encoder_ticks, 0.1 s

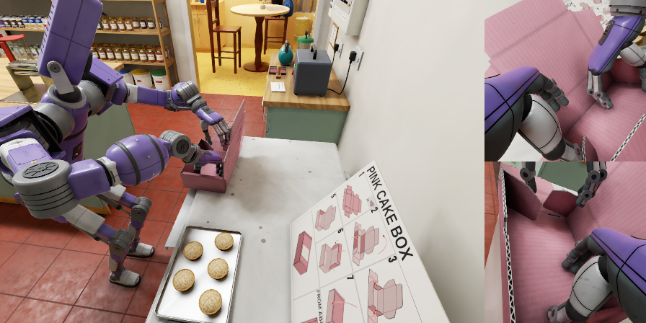R joints 133 40 -101 99 87 -47 14, 580 -57 17, 1 0 -100, 67 74 1, 59, tips 15 10 124, 21 84 125, 4 84 125, -12 87 122. L joints 88 41 -42 116 51 -66 27, 581 68 76, 27 -25 -93, -80 49 -36, 63, tips 16 -8 125, 21 -86 125, 4 -86 125, -12 -86 122. Torso joints 295. Base. Camera 777 -663 593, -10 77 -63, 99 13 0
3560,2505,896,3173,3033,1519,2207,59,15,10,124,21,84,125,4,84,125,-12,87,122,3052,2515,1573,3368,2632,1301,2353,63,16,-8,125,21,-86,125,4,-86,125,-12,-86,122,295,0,0,2048

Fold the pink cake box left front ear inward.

3547,2504,887,3171,3023,1526,2207,62,15,9,124,21,85,126,4,85,125,-12,87,122,3025,2568,1629,3398,2654,1395,2341,64,15,-7,125,21,-86,125,4,-86,126,-12,-86,122,294,0,0,2048
